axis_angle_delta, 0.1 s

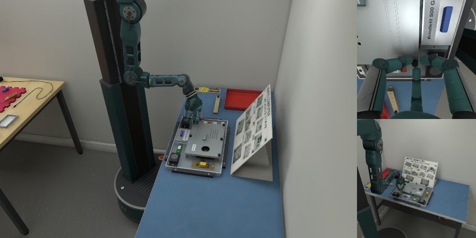R 326 120 70, -1 -1 -100, -100 -2 1, 19, tips 0 -18 151, 14 8 151, -17 10 152. Base. Camera 1135 -799 1043, -56 55 -62, 73 68 -5

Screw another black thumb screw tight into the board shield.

position: 0.1 0.1 0.0; rotation: 0.03 -0.03 1.00 16.5; gripper: 1.6; thumb: 0.0 0.2 0.2; index: -0.1 -0.1 0.2; middle: 0.3 -0.2 0.1
base: 0.0 0.0 0.0
